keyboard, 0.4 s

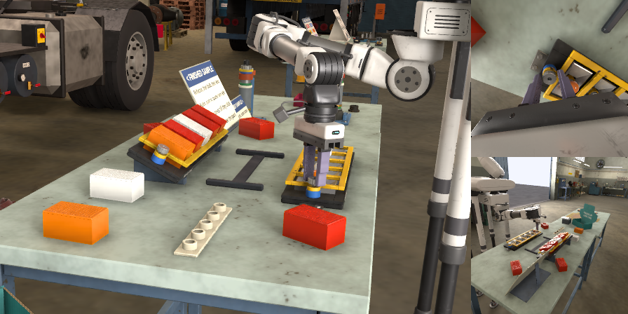R 179 369 1272, -1 100 0, -48 0 88, 33. Base. Camera 427, 1 25 97, 100 -4 0

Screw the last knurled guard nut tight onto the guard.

> q45
